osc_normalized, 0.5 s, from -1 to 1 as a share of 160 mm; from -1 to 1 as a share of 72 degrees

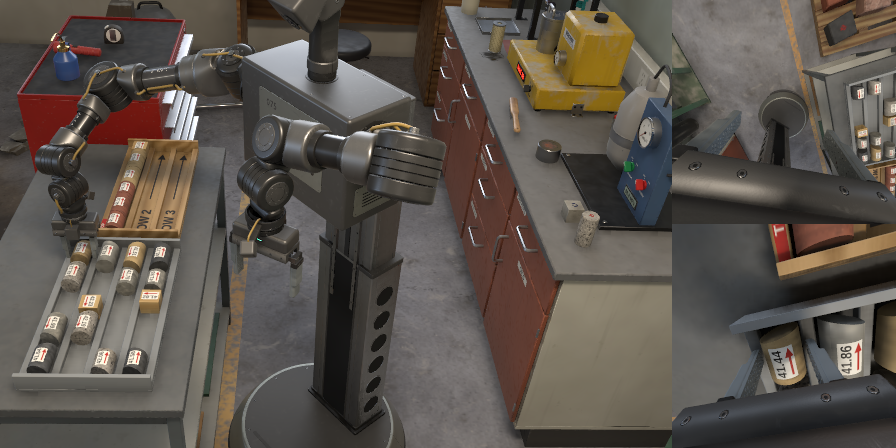R 452 -479 858, 0 0 -100, -77 63 0, 58. L 384 247 1242, 0 0 -100, 34 -94 0, 110. Base. Camera 978 1039 2128, -55 -57 -61, -75 66 5

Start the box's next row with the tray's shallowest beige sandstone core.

[0.000, 0.000, 0.080, 0.000, 0.000, 0.000, 0.46, 0.000, 0.000, 0.000, 0.000, 0.000, 0.000, -1.00, 0.000, 0.000, 0.000]
